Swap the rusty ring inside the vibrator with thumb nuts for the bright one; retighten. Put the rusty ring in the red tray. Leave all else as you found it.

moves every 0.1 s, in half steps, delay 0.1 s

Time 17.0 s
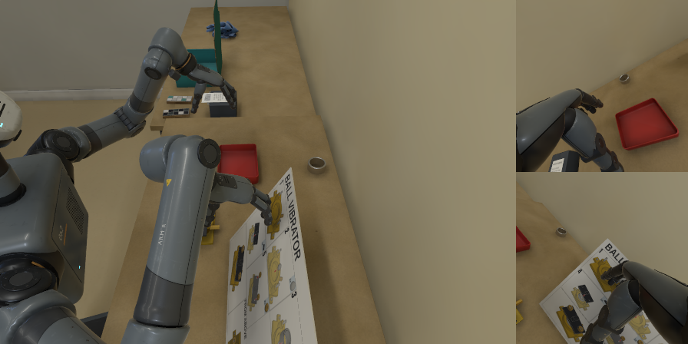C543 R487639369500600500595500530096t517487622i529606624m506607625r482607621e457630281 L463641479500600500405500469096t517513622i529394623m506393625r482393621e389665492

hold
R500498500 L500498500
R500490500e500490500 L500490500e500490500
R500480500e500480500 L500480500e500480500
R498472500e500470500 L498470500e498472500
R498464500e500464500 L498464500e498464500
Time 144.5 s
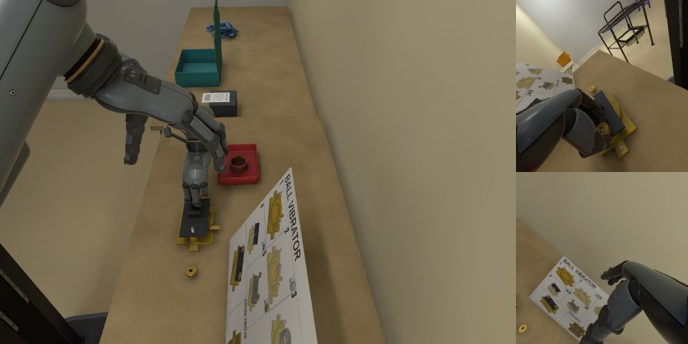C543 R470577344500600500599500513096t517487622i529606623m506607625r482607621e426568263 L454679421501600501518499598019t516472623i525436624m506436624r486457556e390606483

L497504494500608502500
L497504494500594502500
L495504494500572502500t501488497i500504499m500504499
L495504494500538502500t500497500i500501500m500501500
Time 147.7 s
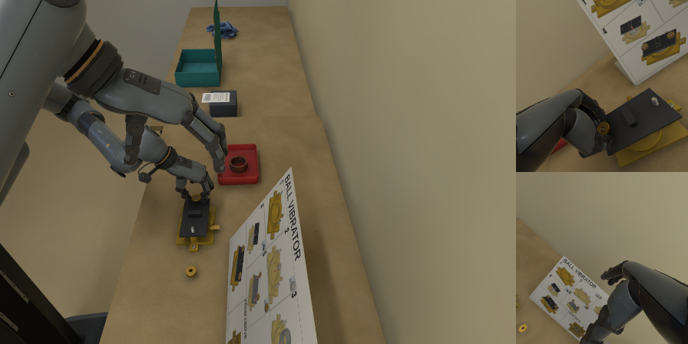C543 R470577344500600500599500513096t517487622i529606623m506607625r482607621e426568263 L454680421499600501400499507021t517472623i525435625m506436624r487460561e358628480

L497502494498606500500t502484495i499511497m500506498
L497504494498596500500i499510497r500499498
L498504496498588502500r500499498
L496504498498586502500t504483495i499508498
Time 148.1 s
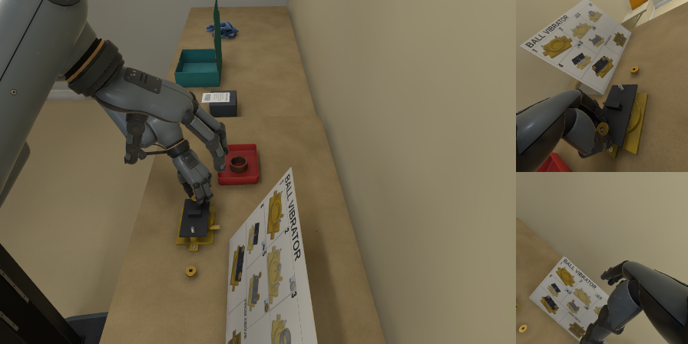C543 R470577344500600500599500513096t517487622i529606623m506607625r482607621e426568263 L454680421500600501432499574020t515473623i525437624m506436624r487459558e371607489

L496504498498586502500
L498502498498588502500r500499499
L498502496498598502500
L496504496498606502500
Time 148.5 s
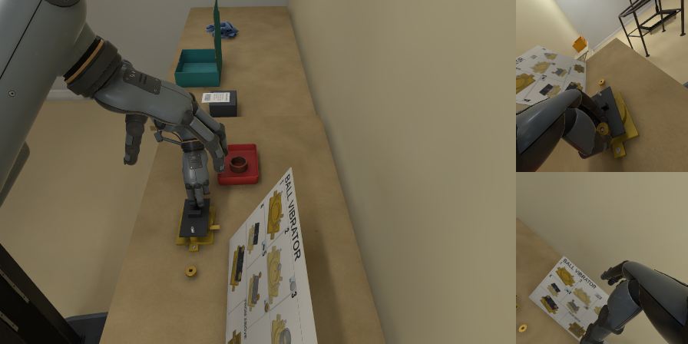C543 R470577344500600500599500513096t517487622i529606623m506607625r482607621e426568263 L454679421500600501492499600020t517473623i525437625m506436623r487458557e384606486

L496504496500610502500
L498502496500610502500
L498502496500598502500
L498502496502580502500t501486497i500506498m500503499r500499500
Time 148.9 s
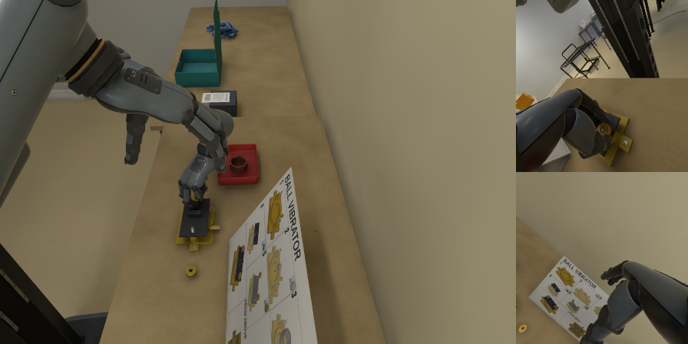C543 R471577344500600500599500513096t517487622i529606623m506607625r482607621e426568263 L454679421500600499567501575020t518473623i525437625m506437623r487458557e400609475

L496504496502548500500t500494499i500503499m500501500
L496504496502514500500t499500500i500499500m500499500r500501500
L498504496502476502500t500501500m500498500r500501500
L498504496500442502500t500501499i500498500m500497500
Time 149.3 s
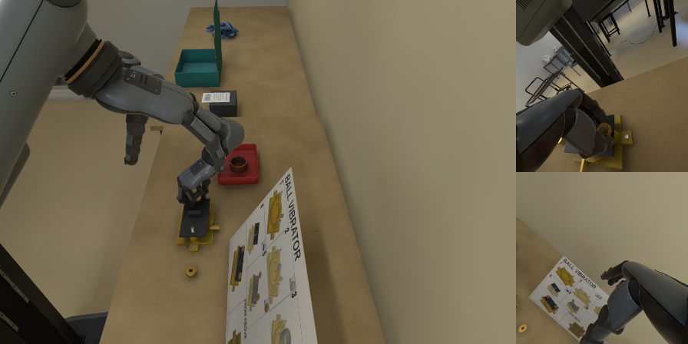C543 R470577344500600500599500513096t517487622i529606623m506607625r482607621e426568263 L454679421500600500583500555022t518475624i525436625m506437623r487458557e403610473

L496502498500416500500t500501499i500497500m500497500e444494544
L496500500502398500500t500502499i500495500m500496500
L496500500500390500500t500502500
L498500498500390500500i500498500
